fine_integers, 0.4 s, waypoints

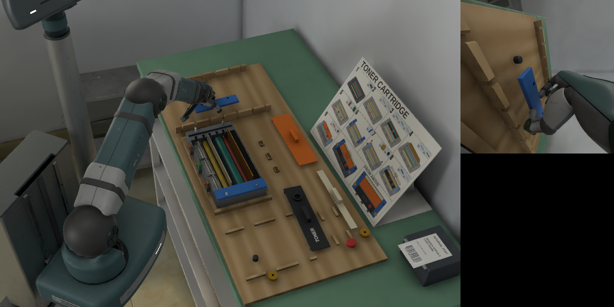R 5 771 53, 44 43 -79, -70 71 0, 18, tips 17 23 107, 17 69 108, 6 44 63. Base. Camera 675 -641 1386, -29 65 -71, 92 40 0
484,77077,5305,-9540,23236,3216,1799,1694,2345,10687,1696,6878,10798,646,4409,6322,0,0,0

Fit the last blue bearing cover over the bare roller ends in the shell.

3030,68057,8730,-9718,23169,3156,310,1750,3211,10402,1813,6118,10499,643,4410,6310,0,-1,8
